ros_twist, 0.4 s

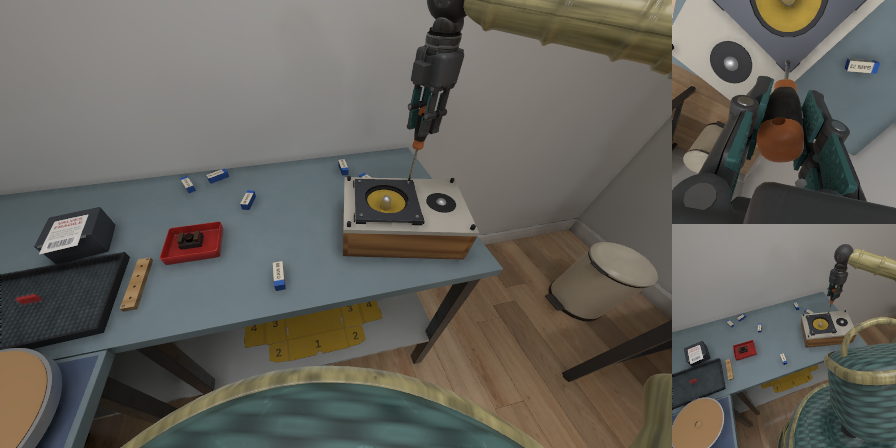R 738 -165 289, 0 -1 -100, 87 49 -1, 30. Base. Head 3 46. Camera 130 4 569, 69 4 -72, 6 -100 0

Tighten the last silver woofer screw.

twist: {linear: {x: -0.002, y: 0.002, z: 0.000}, angular: {x: -0.01, y: -0.01, z: -1.95}}
gripper: {position: 0.000}
cmd_vel: {linear: {x: 0.000, y: 0.000}, angular: {z: 0.000}}
head: {pan: 0.00, tilt: 0.00}
